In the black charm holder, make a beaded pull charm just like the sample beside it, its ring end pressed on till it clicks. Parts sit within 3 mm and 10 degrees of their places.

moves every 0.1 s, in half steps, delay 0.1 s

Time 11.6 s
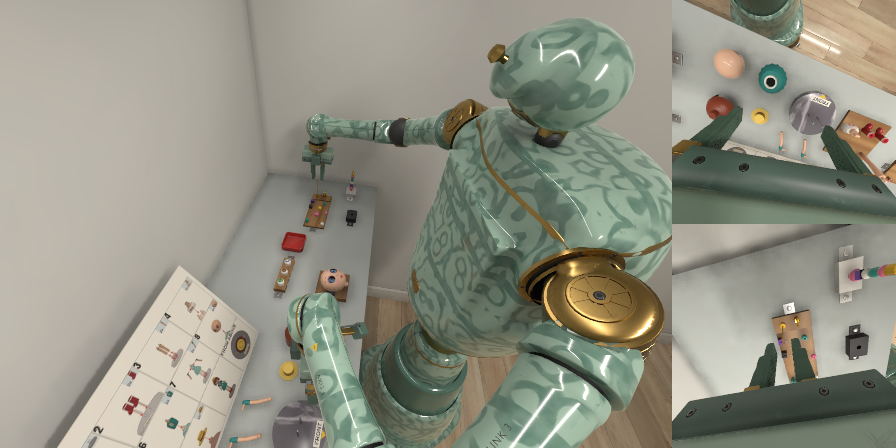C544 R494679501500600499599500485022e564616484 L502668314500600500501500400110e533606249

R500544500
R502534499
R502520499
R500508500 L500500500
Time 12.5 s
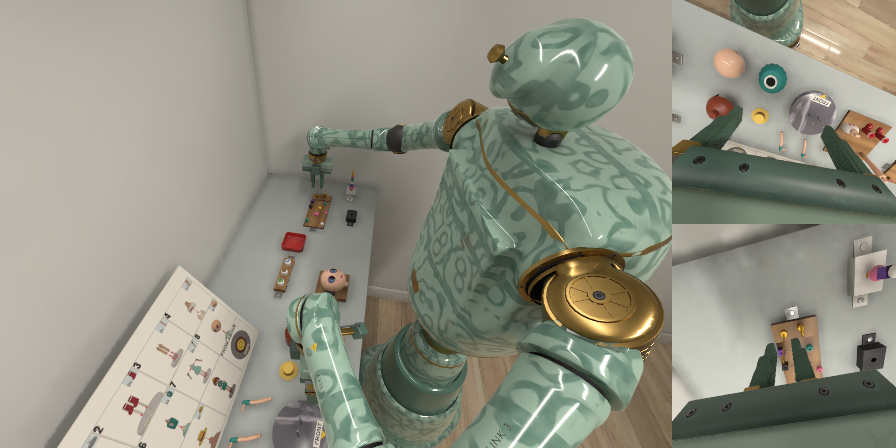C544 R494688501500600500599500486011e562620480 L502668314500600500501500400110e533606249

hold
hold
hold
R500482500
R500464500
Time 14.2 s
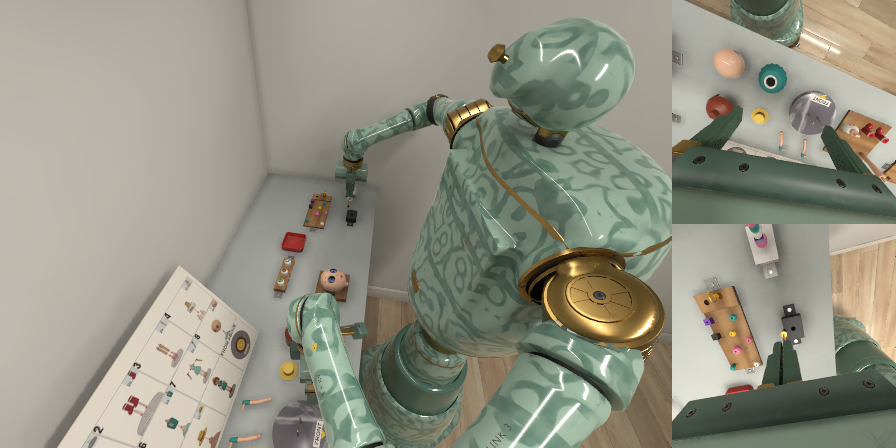C544 R526678476500600500599500486001e591600494 L502668314500600500501500400110e533606249

R515516488
R505508496
R500502500
hold
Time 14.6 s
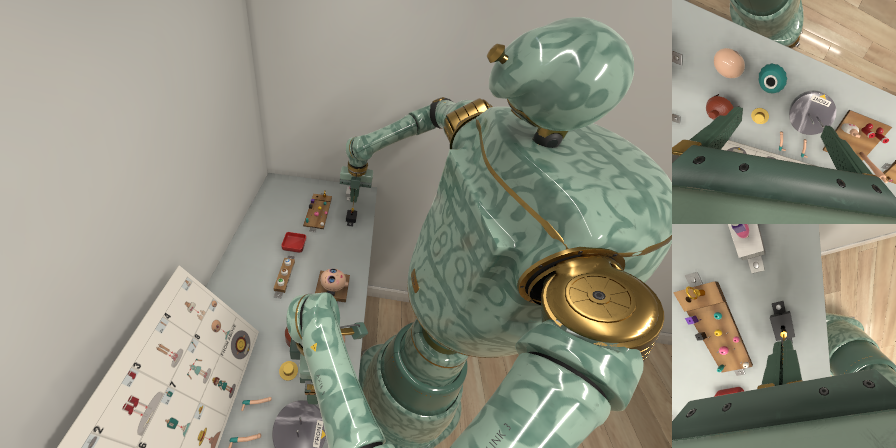C544 R529681473500600500599500486001e594602493 L502668314500600500501500400110e533606249

R500500500
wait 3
R500504500
R499508503
R499510503
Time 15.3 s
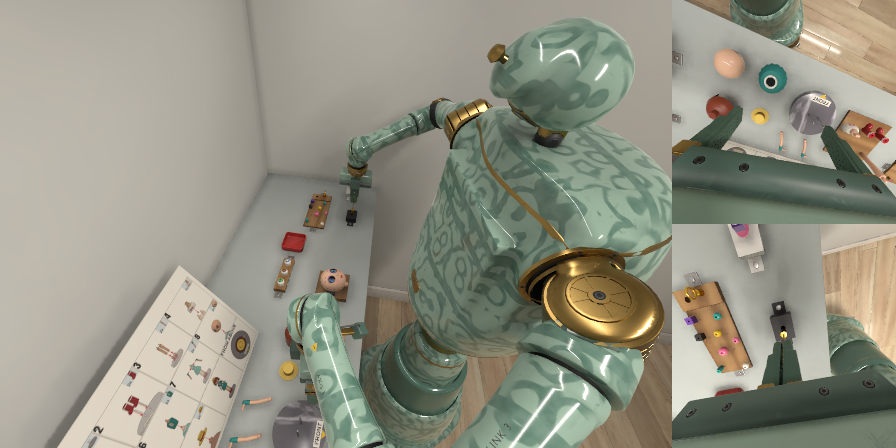C544 R528682473500600500599500486001e594602493 L502668314500600500501500400110e533606249

R500510500
R500512500
R500510500
R502508499
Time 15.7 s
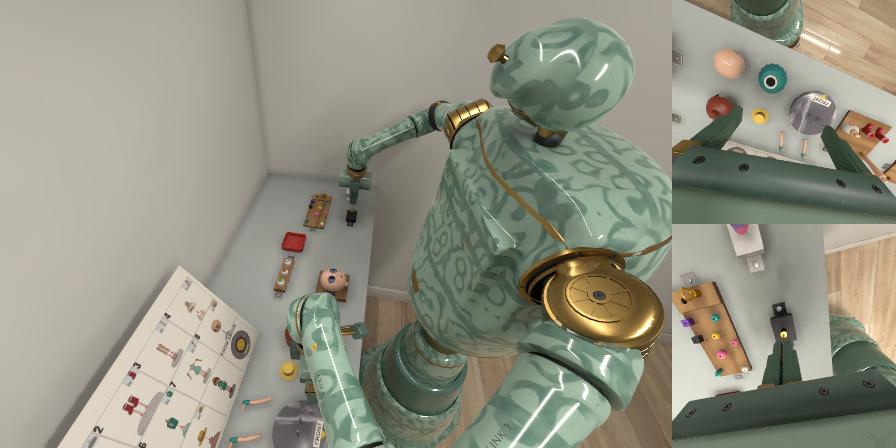C544 R528684474500600500599500486001e594604493 L502668314500600500501500400110e533606249

hold
hold
R500498500
hold
hold
R500498500
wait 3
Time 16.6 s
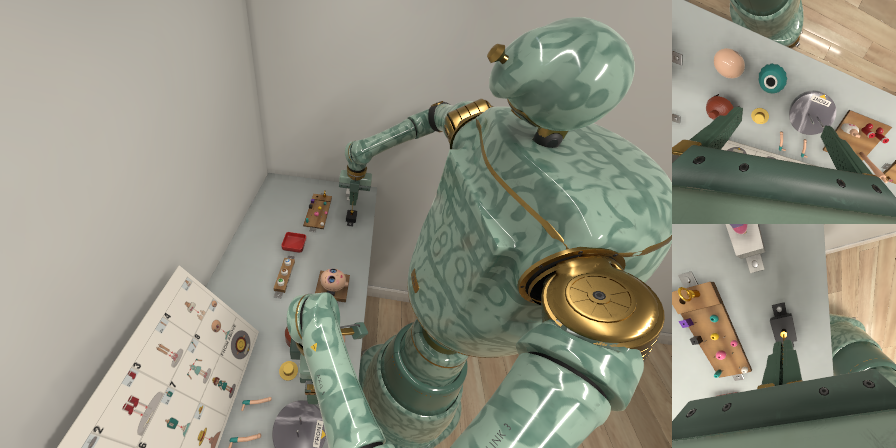C544 R528685474500600500599500486001e594605493 L502668314500600500501500400110e533606249

R500504500
R500510500
R500510500
R502506499500500500530
hold
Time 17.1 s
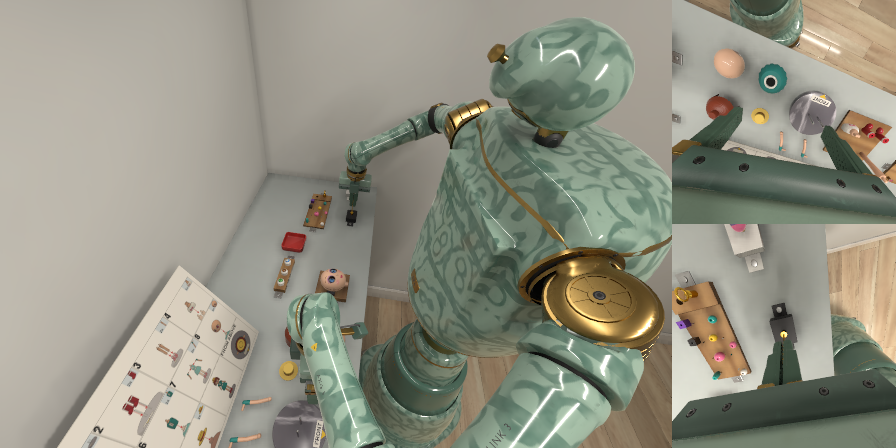C544 R528687474500600500599500486001e594606492 L502668314500600500501500400110e533606249

R500500500
R500500500
hold
hold
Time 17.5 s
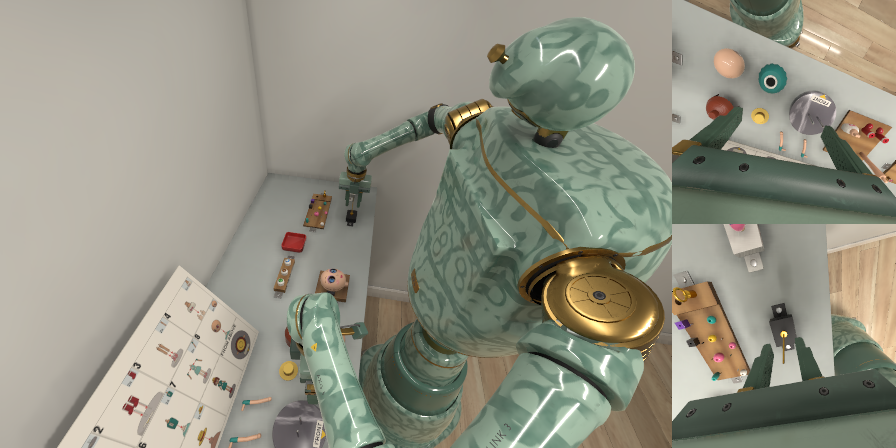C544 R528687474500600500599500486031e594607492 L502668314500600500501500400110e533606249

hold
hold
R500486500
R500472500500502500500
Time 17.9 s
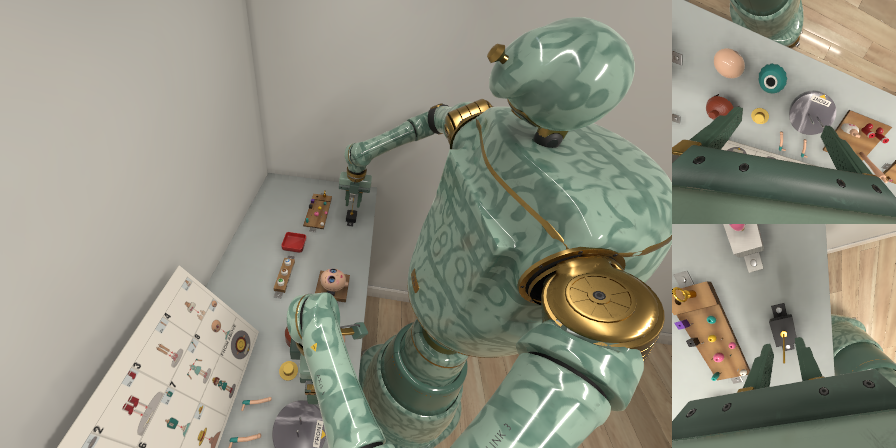C544 R528687474500600500599500486031e594607492 L502668314500600500501500400110e533606249

R503458501500516500500
R496450500500532500500
R470458499500536500500
R440470500500536500500e448500503
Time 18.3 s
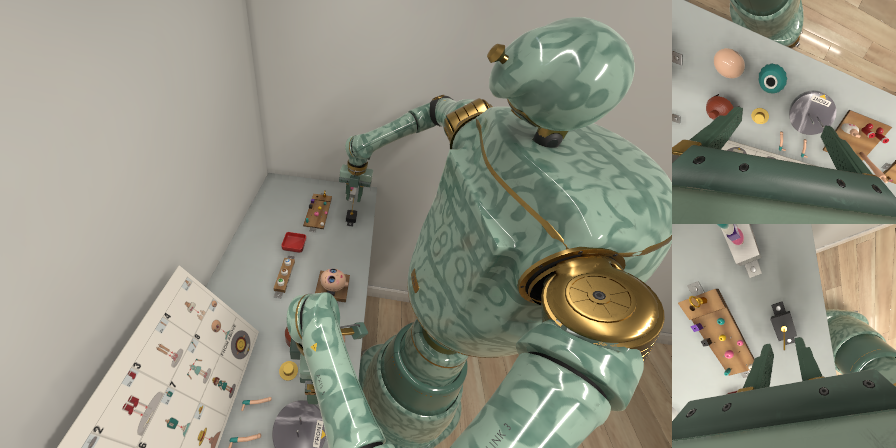C544 R528679474500600500597500474031e593600494 L502668314500600500501500400110e533606249

R423490502500536500500e447554484
R418508499500534500500e445582470
R416522498500534500500e436584460
R413536497500536500500e430580452
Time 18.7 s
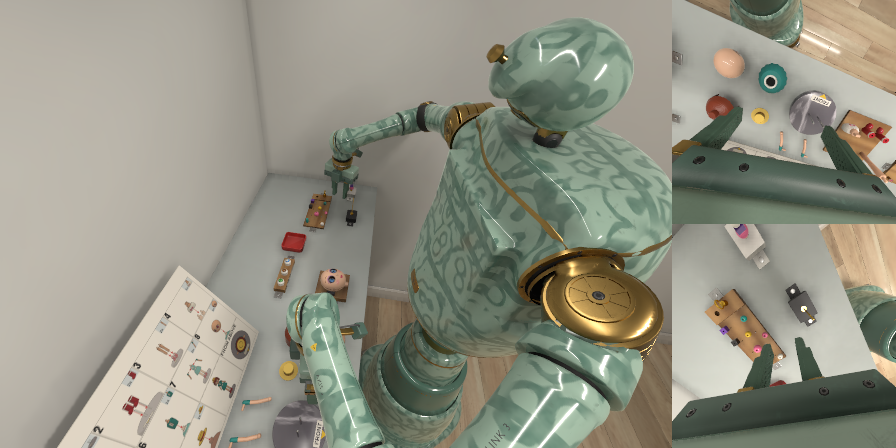C544 R513676474500600500586500449031e582608492 L502668314500600500501500400110e533606249

R423550495501536502500
R439560498501536502500
R461558498501538502500
R482546498503538501500
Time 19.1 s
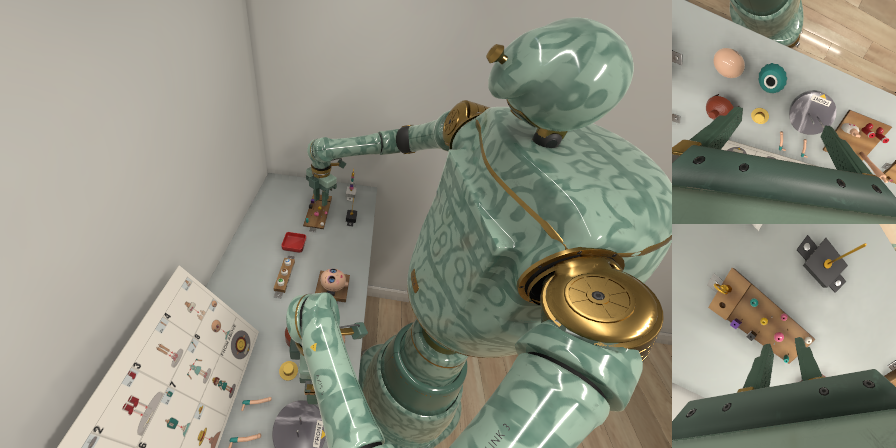C544 R497686473501600499569499427031e568622481 L502668314500600500501500400110e533606249

R496530500503528501500
R500516500
hold
R501502502500500500500
